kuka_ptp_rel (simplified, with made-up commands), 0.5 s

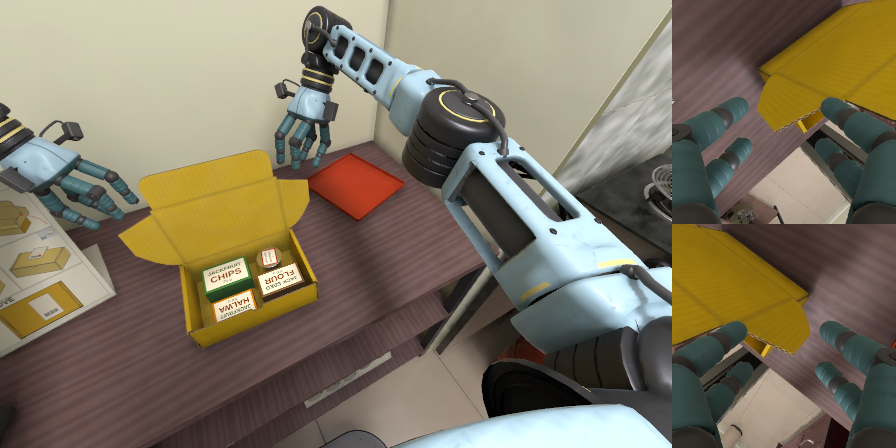R joints 96 16 -85 26 -67 105 -105, 599 -171 238, -21 40 -89, 46 -77 -45, 53, tips 19 -35 131, 19 34 131, -19 34 131, -19 -34 131. L joints 92 19 -72 34 -78 106 -100, 594 171 236, -20 -39 -90, -45 -78 44, 53, tips 19 35 131, 19 -34 131, -19 -34 131, -19 34 131. Torso joints 674. Base. Camera 127 -33 573, 61 -28 -74, -42 -91 0

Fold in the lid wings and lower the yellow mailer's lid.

R: PTP_REL {A1 -2.61, A2 4.20, A3 0.78, A4 16.73, A5 0.34, A6 -8.81, A7 14.33}
L: PTP_REL {A1 -3.64, A2 1.67, A3 0.59, A4 12.61, A5 0.23, A6 -7.30, A7 12.41}
L: GRIP(53.1)
